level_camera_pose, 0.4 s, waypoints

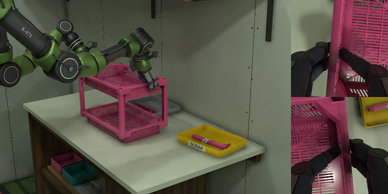R 10 540 1779, 32 93 19, 57 -4 -82, 0, tips 0 -6 145, 12 8 147, -12 8 146. L -242 541 1991, 35 89 29, 59 3 -81, 0, tips 0 7 145, 12 -8 147, -12 -7 146. Base. Camera 758, -1 31 95, 100 2 0
R502635695532593519557496418000t500500500i500500500m500500500 L439635748535589529559503419000t500500500i500500500m500500500 B500500500

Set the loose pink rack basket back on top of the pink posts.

R502636695532593519558496418000t500514493i500484493m500488495 L440636748535589529559503419000t500487494i500518491m500510496
